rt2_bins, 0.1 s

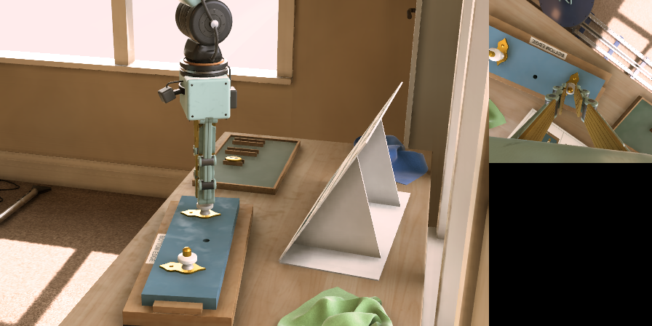R 626 192 106, 0 -1 -100, -10 99 -1, 22. Base. Camera 558 -1182 705, 10 92 -37, 99 -10 1

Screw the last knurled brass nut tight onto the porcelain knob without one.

0 128 128 128 128 128 128 255 128 128 128
